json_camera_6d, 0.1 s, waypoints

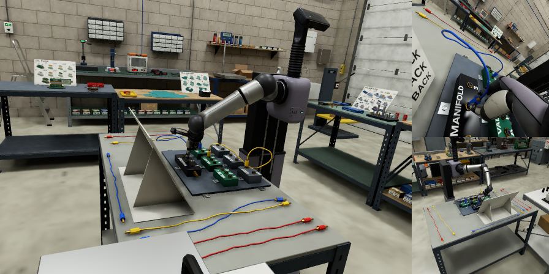R -76 76 1227, -25 90 35, 13 -33 93, 2, tips 13 29 104, 14 50 105, 6 37 53, -8 36 47. Base. Camera 503, 8 -95 -29
{"arm": {"position": [-0.076, 0.076, 1.227], "rotation": [-0.960, -0.278, 0.040, 0.134, -0.329, 0.935], "gripper": 0.002, "thumb": [0.013, 0.029, 0.104], "index": [0.014, 0.050, 0.105], "middle": [0.006, 0.037, 0.053], "ring": [-0.008, 0.036, 0.047]}, "base": [0.000, 0.000, 0.000]}

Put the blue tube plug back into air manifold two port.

{"arm": {"position": [-0.075, 0.071, 1.224], "rotation": [-0.959, -0.281, 0.037, 0.132, -0.328, 0.935], "gripper": 0.007, "thumb": [0.013, 0.025, 0.104], "index": [0.013, 0.053, 0.106], "middle": [0.006, 0.038, 0.055], "ring": [-0.008, 0.036, 0.047]}, "base": [0.001, 0.000, 0.000]}
